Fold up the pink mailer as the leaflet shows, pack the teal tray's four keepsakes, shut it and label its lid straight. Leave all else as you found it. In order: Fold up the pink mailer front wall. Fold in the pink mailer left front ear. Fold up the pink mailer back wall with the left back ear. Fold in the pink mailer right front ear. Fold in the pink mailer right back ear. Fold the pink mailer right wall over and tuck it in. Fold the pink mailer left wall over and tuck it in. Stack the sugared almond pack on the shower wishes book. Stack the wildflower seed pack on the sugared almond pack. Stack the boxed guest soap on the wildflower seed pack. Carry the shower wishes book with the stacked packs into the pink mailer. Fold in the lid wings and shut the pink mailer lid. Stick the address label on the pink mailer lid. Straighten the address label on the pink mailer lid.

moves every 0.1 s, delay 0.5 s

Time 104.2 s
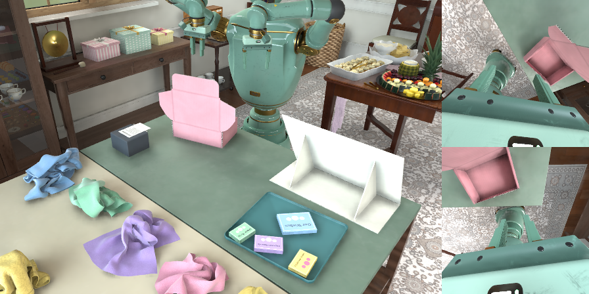C531 R474628662499600502413499550034e443575727 L536628621501600501400501492080e607573628

B500501500
B500503499
B500507498
B500511497
B500515496
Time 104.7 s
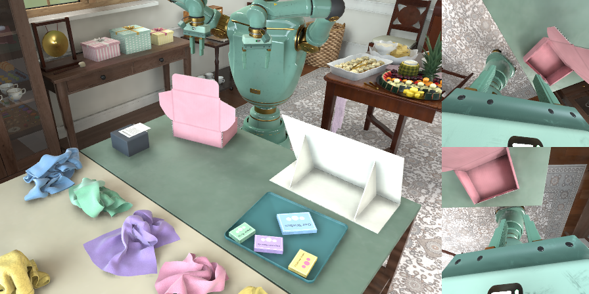C531 R474628662499600502414499550034e443573727 L536628620501600501400501492080e607572628

B501519495
B501523494
B501527492
B501530491
B501534491
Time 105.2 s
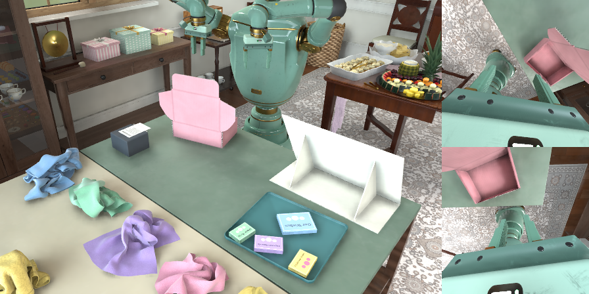C531 R476628661499600501414499551034e446573726 L537628619501600501400501492080e609572627

B501538490
B502541489
B502545488
B502547487
B502550486
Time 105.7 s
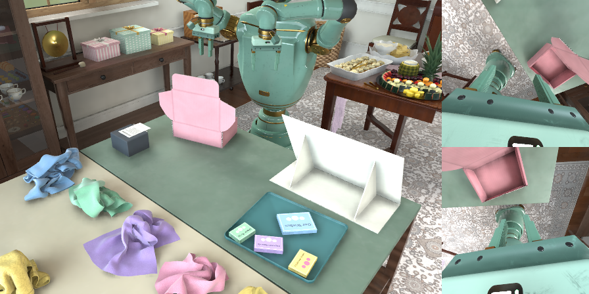C531 R485628657499600501415499553034e456573722 L545628613501600501400501495080e617572619

B502553485
B502555485
B502558484
B502560484
B502561484
